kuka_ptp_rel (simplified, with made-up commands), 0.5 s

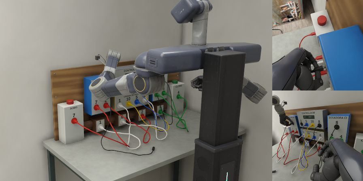R joints 84 63 -68 67 122 -87 -31, 446 -391 265, -9 73 -68, 92 32 23, 13, tips 17 27 106, 17 67 107, 6 43 74, -10 40 66, -22 39 60. L joints 11 76 -56 58 41 -104 147, 658 118 265, 45 -40 -80, 21 -83 52, 1, tips 17 -35 105, 19 -56 108, 7 -46 62, -10 -43 55, -22 -43 50. Torso joints 644. Base. Camera -967 940 769, 81 -52 -26, -54 -84 1

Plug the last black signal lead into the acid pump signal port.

R: PTP_REL {A1 -0.18, A2 0.04, A3 -0.01, A4 -0.21, A5 0.00, A6 0.03, A7 -0.05}
R: GRIP(13.2)
L: PTP_REL {A1 -0.39, A2 0.26, A3 0.05, A4 -1.27, A5 -0.07, A6 0.60, A7 -0.52}
L: GRIP(0.4)
L: SET_thumb({thumb_x 2.3, thumb_y -13.4, thumb_z -10.1})
L: SET_index({index_x 2.9, index_y 10.3, index_z -11.2})
L: SET_middle({middle_x 0.0, middle_y 1.0, middle_z 0.9})
L: SET_little({little_x 0.3, little_y 1.0, little_z 0.8})
